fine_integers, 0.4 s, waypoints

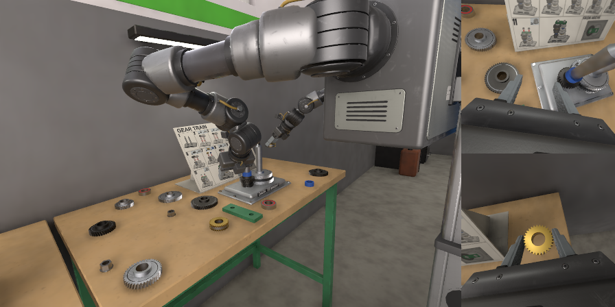R 761 -316 119, 69 15 -71, 22 -98 0, 55. L 496 170 106, 67 -20 -72, -27 -96 1, 62. Base. Camera -150 630 358, 79 -57 -22, -60 -80 -6
76051,-31561,11859,-28118,-3079,-11686,5495,49578,16987,10626,27855,-3874,11328,6216,0,0,0

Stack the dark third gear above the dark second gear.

68066,-21684,18143,-27926,-3665,-11646,4523,53974,31202,9427,29156,577,12129,6215,11,8,3
